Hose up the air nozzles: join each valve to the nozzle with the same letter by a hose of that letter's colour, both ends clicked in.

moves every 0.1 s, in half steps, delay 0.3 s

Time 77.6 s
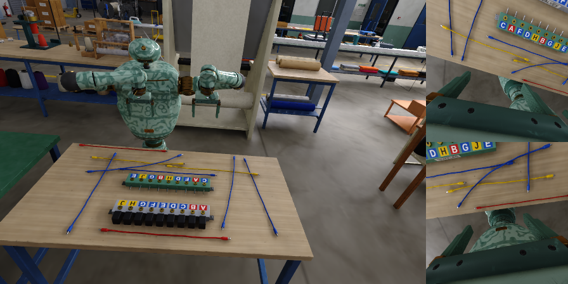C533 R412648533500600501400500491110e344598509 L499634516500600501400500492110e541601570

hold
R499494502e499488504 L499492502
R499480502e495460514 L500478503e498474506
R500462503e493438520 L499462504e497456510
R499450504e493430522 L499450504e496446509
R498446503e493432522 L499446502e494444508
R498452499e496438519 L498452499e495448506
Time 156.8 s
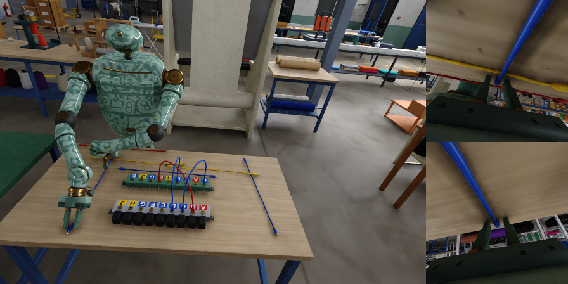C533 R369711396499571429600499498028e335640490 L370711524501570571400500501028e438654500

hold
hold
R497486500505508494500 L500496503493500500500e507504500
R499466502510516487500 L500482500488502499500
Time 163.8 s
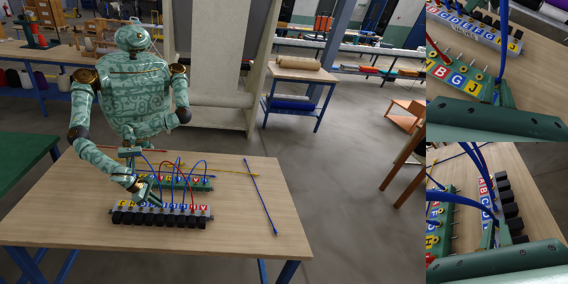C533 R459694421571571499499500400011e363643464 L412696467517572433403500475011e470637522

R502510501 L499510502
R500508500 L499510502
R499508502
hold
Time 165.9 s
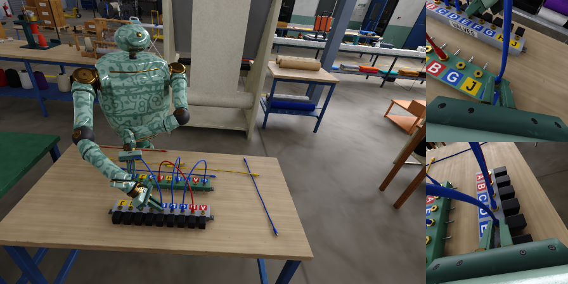C533 R459700421573568498498499400011e366646467 L412701468518569430403500475011e468640523

hold
R496520502502498501500
R496504502502498494500
R498500503
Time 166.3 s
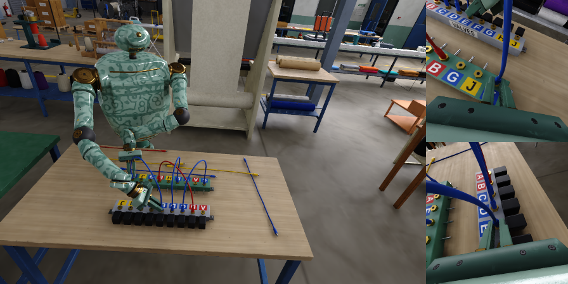C533 R459700421573568498498499400011e366646467 L412701468518569430403500475011e468640523

R499500502501500498500
hold
hold
R498510503
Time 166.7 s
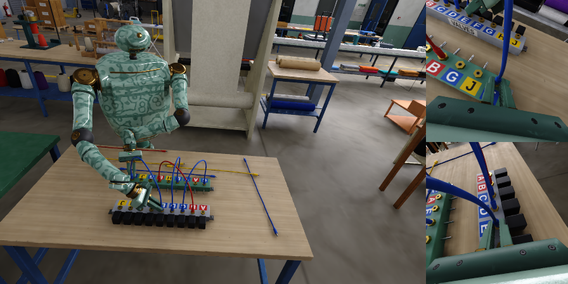C533 R459700421575566499498500400011e364648467 L412702467518570431403500475011e468640523

R498520503
R498528503
R496536502
R496540502
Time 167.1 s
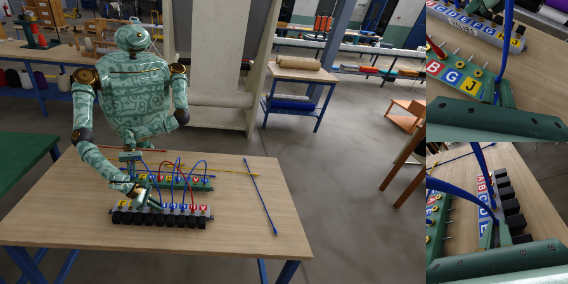C533 R459700421576565498498499400011e364648468 L412702467518570431403500475011e468640523

R496542502
R495542504
hold
hold
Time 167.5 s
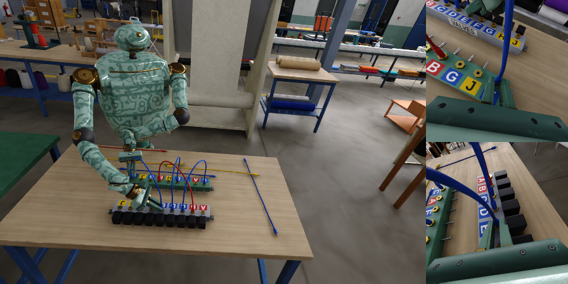C533 R459700421578562498498499400011e365649468 L412702467518570431403500475011e468640523

R496526502 L499510502
R496510502e494490491 L499498502
R496500502 L499490502
R496494502 L499486502
R496492502
